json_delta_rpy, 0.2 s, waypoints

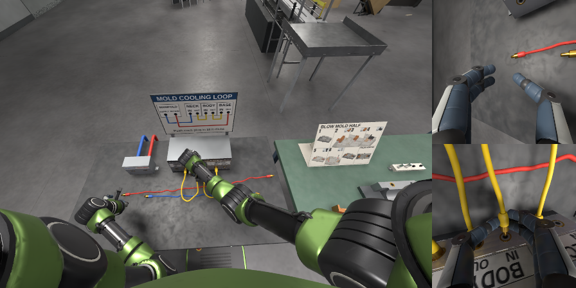R 518 95 63, 10 23 -97, 0 97 23, 11, tips 0 -14 144, 12 14 146, -12 13 146. L 359 501 140, 47 47 -75, -11 -81 -57, 30, tips 0 24 145, 12 -23 147, -12 -23 147. Base. Camera 105 -2 977, 57 -3 -82, -6 -100 0

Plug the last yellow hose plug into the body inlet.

{"right": {"position": {"x": 7.9, "y": 0.6, "z": 0.0}, "rotation": {"roll": 0.0, "pitch": -0.1, "yaw": -0.1}, "grip": 0.00, "thumb": {"thumb_x": 0.0, "thumb_y": 27.1, "thumb_z": -14.1}, "index": {"index_x": 0.0, "index_y": -25.8, "index_z": -13.3}, "middle": {"middle_x": 0.0, "middle_y": -24.2, "middle_z": -12.1}}, "left": {"position": {"x": -0.1, "y": 0.0, "z": 0.1}, "grip": 0.24, "thumb": {"thumb_x": 0.0, "thumb_y": -0.1, "thumb_z": -0.3}, "index": {"index_x": 0.0, "index_y": -0.4, "index_z": -0.3}, "middle": {"middle_x": 0.0, "middle_y": -0.4, "middle_z": -0.3}}, "base": {"forward": 0.0, "left": -0.1, "turn_left": 0.0}}
